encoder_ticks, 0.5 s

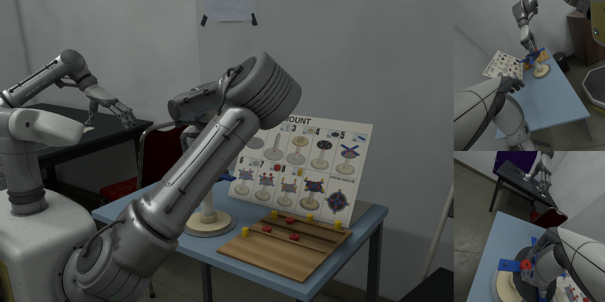R joints 134 54 -101 118 126 -37 10, 510 35 187, -1 -3 -100, 35 94 -3, 9, tips 16 33 134, 18 67 135, 7 49 68, -11 46 60. L joints 81 99 -47 95 136 -91 -39, 509 448 235, 0 0 -100, -36 93 0, 104, tips 6 35 118, 25 -136 118, 7 -137 118, -12 -138 114. Torso joints 474. Base. Camera -252 -830 611, 68 66 -31, 68 -73 -5
3576,2666,893,3389,3480,1627,2166,9,16,33,134,18,67,135,7,49,68,-11,46,60,2968,3172,1511,3125,3601,1017,1602,104,6,35,118,25,-136,118,7,-137,118,-12,-138,114,474,0,0,2048

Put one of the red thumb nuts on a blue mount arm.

3920,2431,557,3472,3292,1673,3122,0,16,49,129,19,53,131,7,49,68,-11,46,60,2969,3169,1511,3125,3598,1017,1604,104,6,35,117,24,-136,118,7,-137,118,-12,-138,114,474,0,0,2048
